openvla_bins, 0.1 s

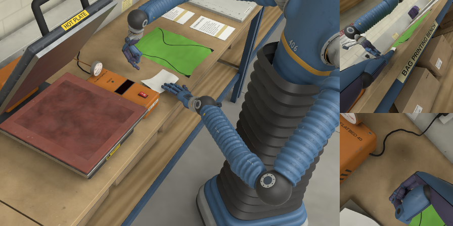R -147 -211 2073, 35 87 36, -73 1 68, 0, tips 22 47 91, 16 42 142, 6 34 80, -9 32 71. L 46 -16 2018, -30 46 84, 48 83 -29, 31, tips 62 -120 84, 27 -161 111, 4 -172 118, -18 -163 112. Camera 2157, 11 -73 -68

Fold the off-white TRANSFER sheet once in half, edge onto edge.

128 128 128 128 128 128 0 128 128 128 128 128 128 128 128 128 128 128 128 128 130 130 128 128 128 68 128 128 128 128 128 128 128 128 128 128 128 128
